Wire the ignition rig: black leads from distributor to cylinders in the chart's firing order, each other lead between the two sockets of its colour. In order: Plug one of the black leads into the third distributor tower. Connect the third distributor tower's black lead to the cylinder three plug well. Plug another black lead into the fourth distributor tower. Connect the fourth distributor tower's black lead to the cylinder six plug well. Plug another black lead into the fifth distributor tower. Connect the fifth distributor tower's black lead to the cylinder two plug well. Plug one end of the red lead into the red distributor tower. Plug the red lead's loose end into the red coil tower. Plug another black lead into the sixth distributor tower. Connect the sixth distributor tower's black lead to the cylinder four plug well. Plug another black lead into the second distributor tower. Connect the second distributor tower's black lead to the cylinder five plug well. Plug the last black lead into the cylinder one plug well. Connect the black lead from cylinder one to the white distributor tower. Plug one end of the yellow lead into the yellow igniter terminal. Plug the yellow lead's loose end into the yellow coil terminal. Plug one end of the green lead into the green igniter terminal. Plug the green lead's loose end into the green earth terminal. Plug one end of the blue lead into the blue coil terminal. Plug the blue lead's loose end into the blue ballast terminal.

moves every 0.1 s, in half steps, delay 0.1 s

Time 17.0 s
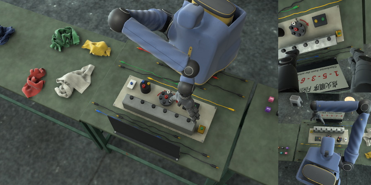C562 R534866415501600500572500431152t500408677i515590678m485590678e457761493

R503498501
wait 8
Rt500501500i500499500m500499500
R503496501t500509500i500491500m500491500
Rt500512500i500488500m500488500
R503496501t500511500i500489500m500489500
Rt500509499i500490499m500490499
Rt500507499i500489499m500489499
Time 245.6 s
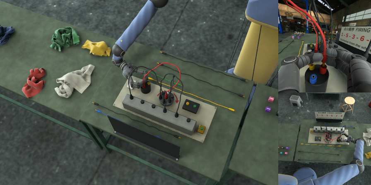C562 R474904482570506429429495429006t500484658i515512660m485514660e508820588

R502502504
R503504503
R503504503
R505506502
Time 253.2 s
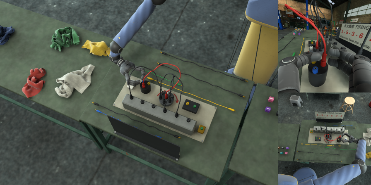C562 R470904486570514430430495429017t500480659i515520660m485519660e506814591

R464446543507500512500
R464438543510498518500
R474442535512498528500
R490456524514498533500
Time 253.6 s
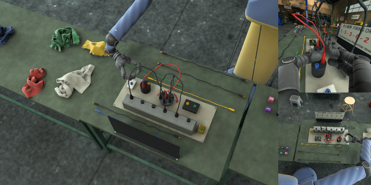C562 R461893495568526431431492429017t500480659i515520660m485519660e502798601

R499462518517496536500e490428524
R502466514522494541500e493434518
R505468511527494543500e494436522
R507470510529494542500e498446520
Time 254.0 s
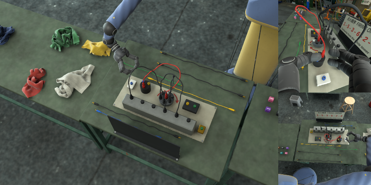C562 R459886499558553438436482425017t500480659i515520660m485519660e501782611

R506468508529492542500
R506472508531492541500
R507472506532494539500
R507474506532496539500
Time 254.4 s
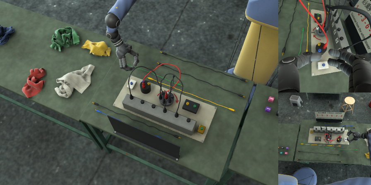C562 R460881501539580455445481418017t500480659i515520660m485519660e502773617

R507476506533494538500
R506478504533494538500
R507482501533494538500e492476460
R508490503533496538500e490472452
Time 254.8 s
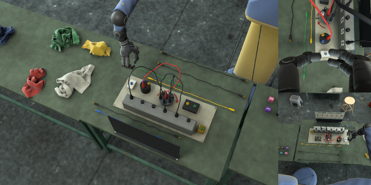C562 R459877503514596477453486413017t500480659i515520660m485519660e501768614

R507506501529496533500
R507532501524496525500
R505548502515498515500
R503548503507500506500
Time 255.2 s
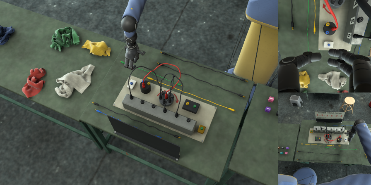C562 R459882504493600496458493409017t500480659i515520660m485519660e500767606

R503536503
R504514500
hold
hold
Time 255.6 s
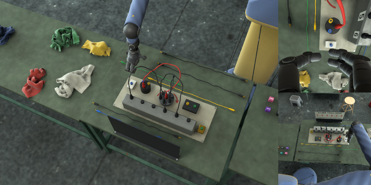C562 R459889504492600498458495409017t500480659i515520660m485519660e499769604

hold
hold
hold
R502498499
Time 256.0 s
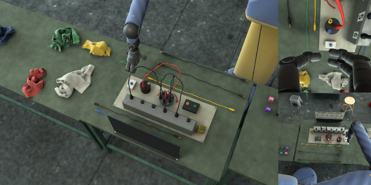C562 R459888504492600498458495409017t500480659i515520660m485519660e499769604

hold
hold
hold
B500499500
B500496500
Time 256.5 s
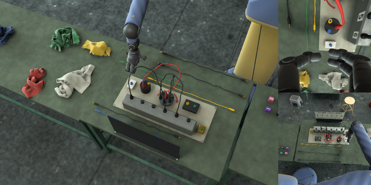C562 R459889504492600498458495409017t500480659i515520660m485519660e499769604

R503496501 B501492500
B501488500
B501484500
B502480500
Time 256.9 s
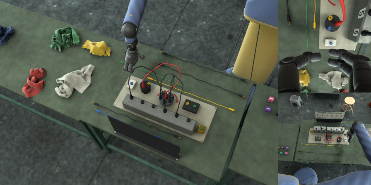C562 R455889506492600498458495409017t500480659i515520660m485519660e495769606

B503476500
B503472500
B502469499
B502467499
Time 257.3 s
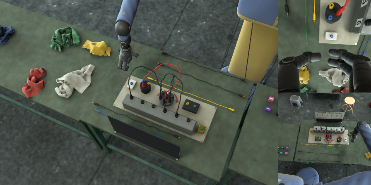C562 R443889511492600498458495409017t500480659i515520660m485519660e484769611

B503464500
B504462500
B504461500
B503460500
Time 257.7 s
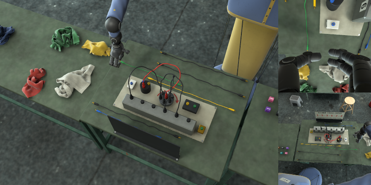C562 R428889519492600498458495410017t500480659i515520660m485519660e469769618

B503459499
B504459499
B504460500
B503461500
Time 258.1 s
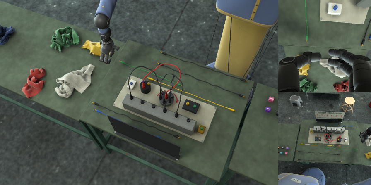C562 R412889527492600498458494410017t500480659i515520660m485519660e453769626

B503461500
B504464500
B503467499
B502469499
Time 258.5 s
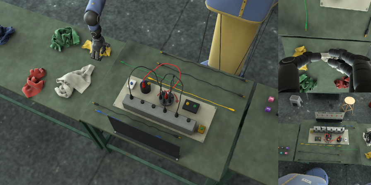C562 R397889534492600498458495410017t500480659i515520660m485519660e438769633

B503471500
B503475500
B502479500
B501483500
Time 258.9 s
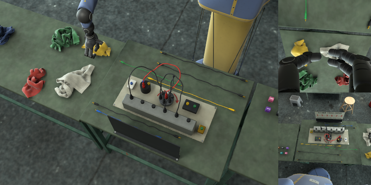C562 R387889539492600498458495410017t500480659i515520660m485519660e427769638

B501487500
B501491500
hold
hold
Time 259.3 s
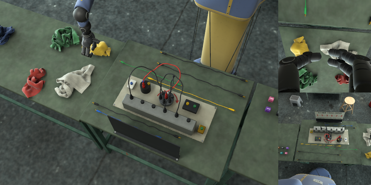C562 R383889540492600498458495410017t500480659i515520660m485519660e424769640

hold
hold
hold
R502496499
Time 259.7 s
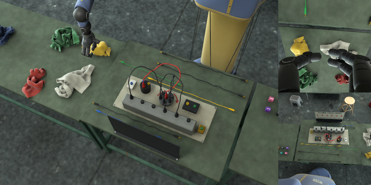C562 R384888540492600498458495410017t500480659i515520660m485519660e424769640

R504490479
R508484453
R512480430
R512480415
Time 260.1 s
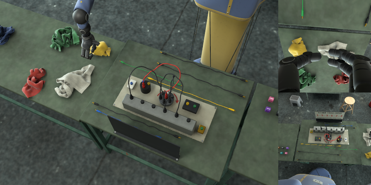C562 R384886531492600498458494410017t500480659i515520660m485519660e423768631

R511490402e497500401
R514506394e499506390
R513522392e505512383
R513534397
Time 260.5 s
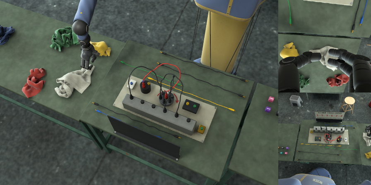C562 R386888508492600498457495410017t500480659i515520660m485519660e423769608

R514542399
R514548399
R512550401
R512552401
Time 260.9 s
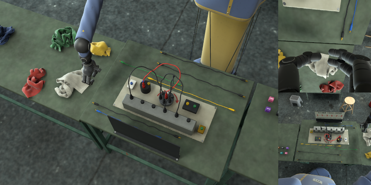C562 R389899485493600499457496410017t500480659i515520660m485519660e428776584

R512556406e542544384
R513560408499498503500e552548382
R511562408e562558380
R510568420e571566385
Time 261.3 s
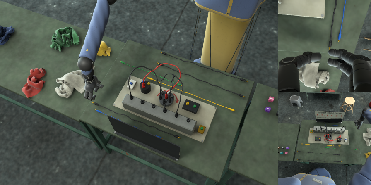C562 R391913464493600499458496409017t500480659i515520660m485519660e438785558

R507568445e565566407
R505566470
R502556490
R503542501
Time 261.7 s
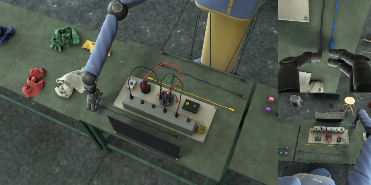C562 R392928455492600499458496409017t500480659i515520660m485519660e449797543

R502520506
hold
hold
R504496514
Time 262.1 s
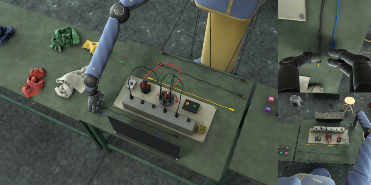C562 R391931455492600498458495409017t500480659i515520660m485519660e450799543

R501498523
R502500525500502500500
R502502519
R504502509
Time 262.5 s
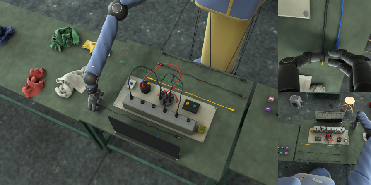C562 R391932459492600498457495410017t500480659i515520660m485519660e447799548

hold
hold
hold
hold
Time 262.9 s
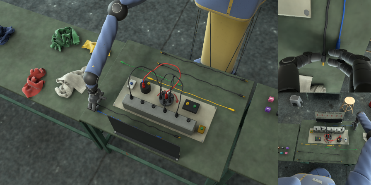C562 R391932459492600498457495410017t500480659i515520660m485519660e447799548

R502498506
R501500506498502501500
R498502505
R495504504
R497504503
